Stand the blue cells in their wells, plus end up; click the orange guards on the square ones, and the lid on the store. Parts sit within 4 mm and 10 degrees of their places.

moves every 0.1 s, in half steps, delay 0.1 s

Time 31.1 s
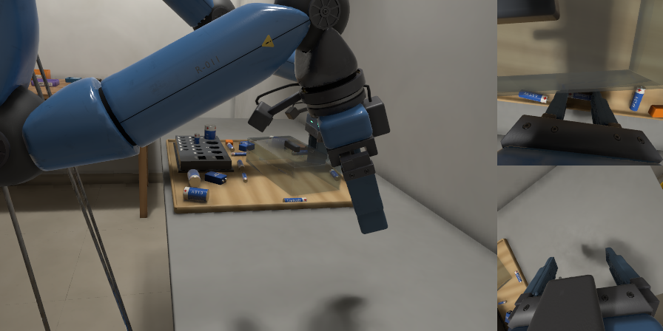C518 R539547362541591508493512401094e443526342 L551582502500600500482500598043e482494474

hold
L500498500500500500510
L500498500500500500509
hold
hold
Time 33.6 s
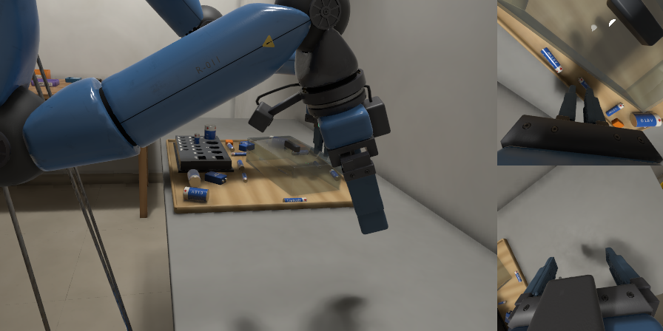C518 R539547362541591508493512401094e443526342 L554573501505600508419499558018e477501469

L498490494504436498500
L495492493504436498500
L495492493504436498500
L496496495502442499500
L498500494502452499500
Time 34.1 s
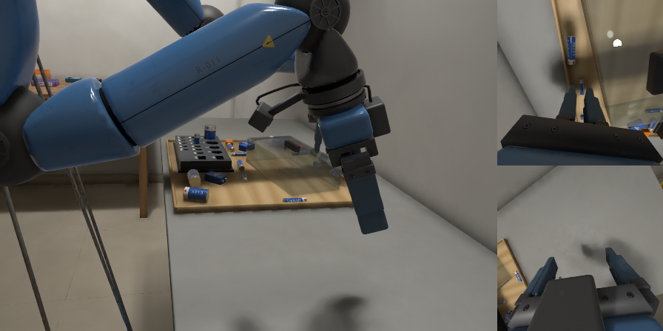C518 R539547362541591508493512401094e443526342 L553571499500599513400499501018e478501467

L498512496502470499500
L499520498500488500500
L498514501
hold
hold
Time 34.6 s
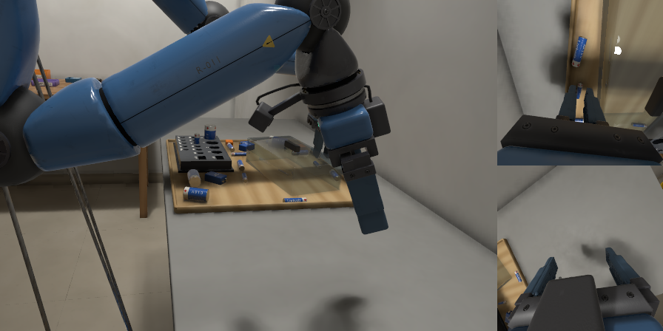C518 R539547362541591508493512401094e443526342 L553574498497599513402500482018e480499467

hold
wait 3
L500510500
L500518500
L502524499501500497500
L502524499
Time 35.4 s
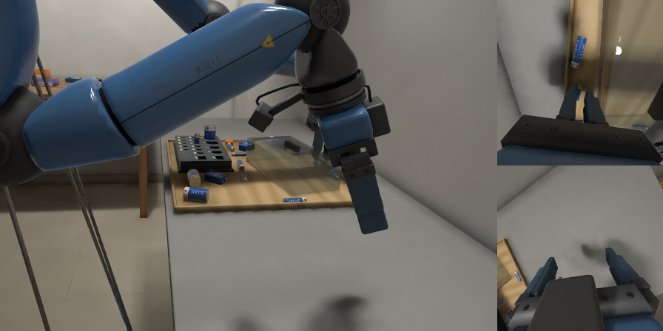C518 R539547362541591508493512401094e443526342 L553576498497599513402499482018e481498467

L500522500
L500516500
L500512500
L500508500
hold
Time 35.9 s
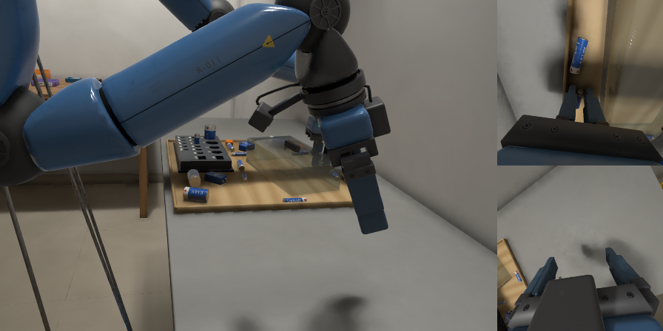C518 R539547362541591508493512401094e443526342 L553581498498599514402500482018e483496467

hold
hold
L498498501500500500482
hold
L500500500
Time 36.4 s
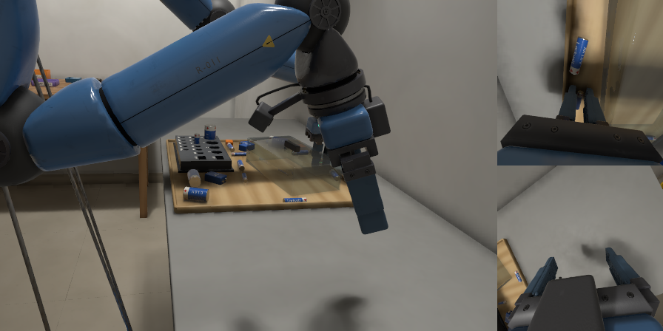C518 R539547362541591508493512401094e443526342 L553582498498599514402501482018e483496468

hold
hold
hold
L500490500
L498474501499498498500
L499458507497492493500
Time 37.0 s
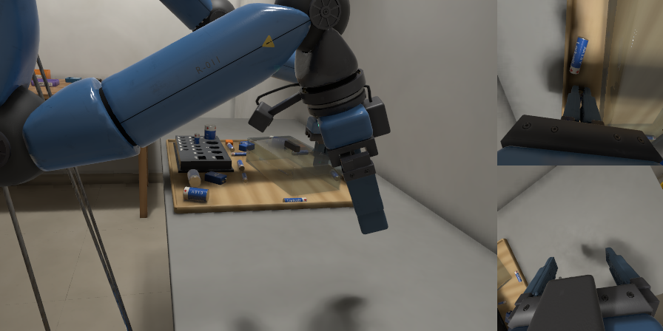C518 R539547362541591508493512401094e443526342 L553581498498599514402501482009e482496467

L495446515491482484500
L486440519483476475500
L474440521478474468500
L461444520472474464500
L447446519467476462500
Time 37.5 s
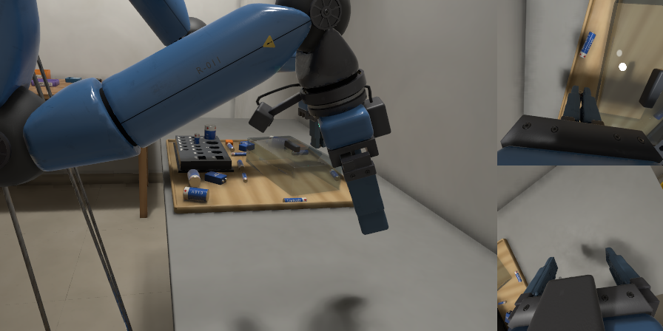C518 R539547362541591508493512401094e443526342 L550567502515599504408516465009e468508468

L434452519464480461500
L419460514464484459500
L407470510464486459500
L397480508464486461500
L393492503466484464500
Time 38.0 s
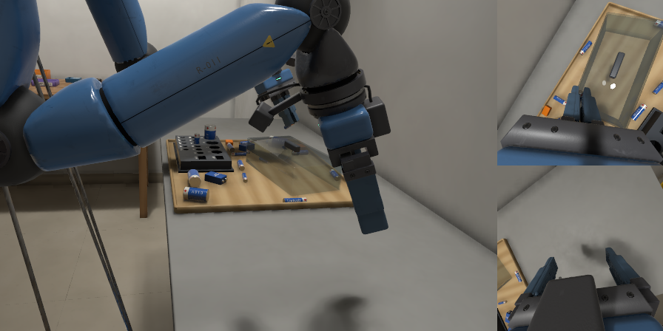C518 R539547362541591508493512401094e443526342 L531554507552583480426532442009e441521467

L392502501465482469500
L394508500466480471500
L394512500467476472500
L395516502466474475500
L398518503466474475500
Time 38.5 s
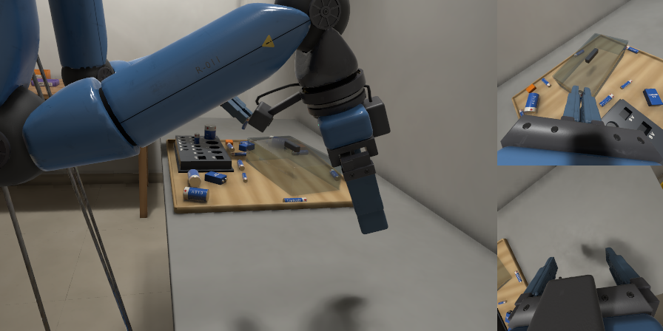C518 R539547362541591508493512401094e443526342 L501554507578555470448530420009e421526452

L400520504466472475500
L402522508466470475500
L405520507467472477500
L413518504469474476500
L432522502475482482500
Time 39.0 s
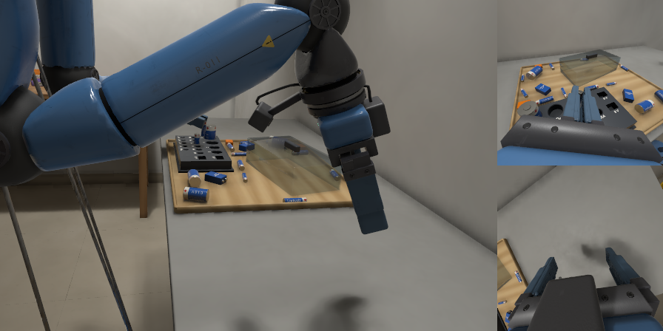C518 R539547362541591508493512401094e443526342 L474559508595526480477511403009e418526442

L461526501485490489500
L483522501
L496510500497498499500
hold
hold
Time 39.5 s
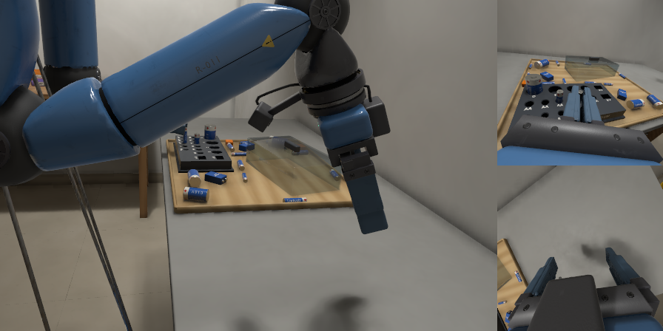C518 R539547362541591508493512401094e443526342 L464564508598514487487500401009e419526443

hold
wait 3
L498502501
L498504501500502500500
L499506503
L499510503
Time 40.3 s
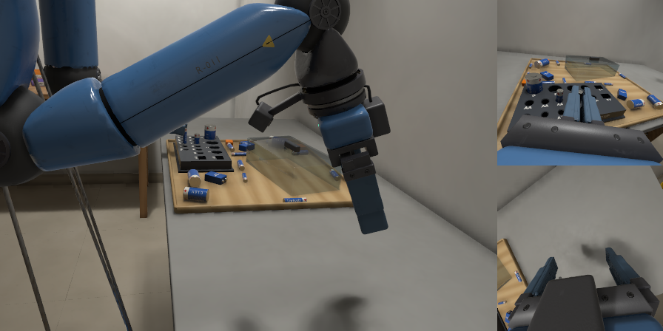C518 R539547362541591508493512401094e443526342 L463564508598514487487500401009e419526443

L500512500
L500510500
L500510500
L500512500
L500512500
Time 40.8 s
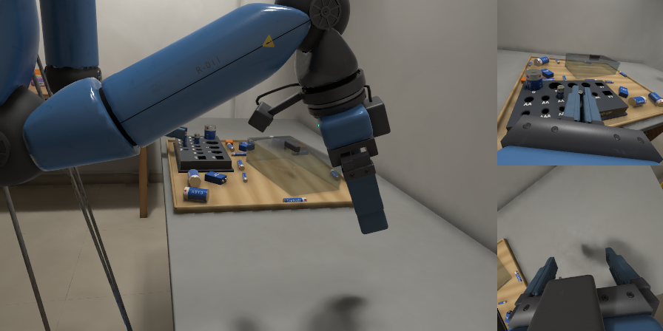C518 R539547362541591508493512401094e443526342 L464567509598514487486500401009e419526445

L500510500
L500510500
L499510498
L499510498
L498508501
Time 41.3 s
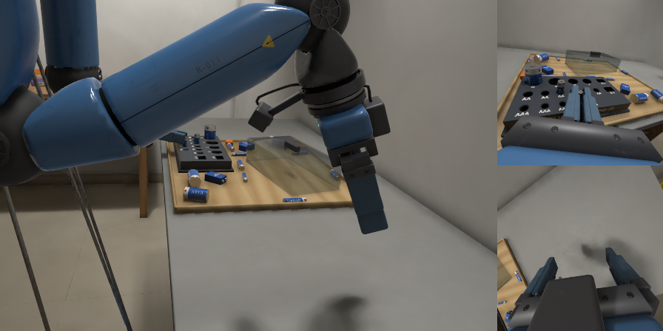C518 R539547362541591508493512401094e443526342 L464570509598514487486500401009e419526446

hold
hold
L500500500500500500524
hold
hold
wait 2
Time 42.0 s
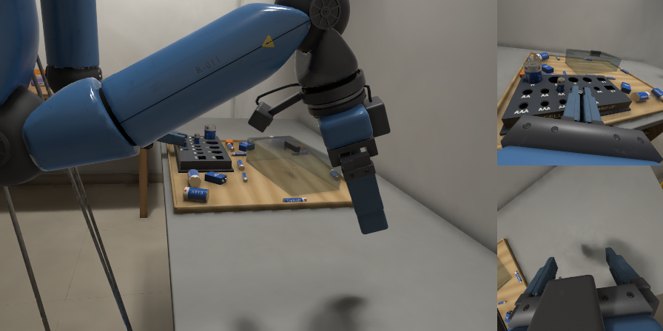C518 R539547362541591508493512401094e443526342 L463572508598514487487500401011e418526447

hold
hold
L500484500
L499462498
L508452488508512503500
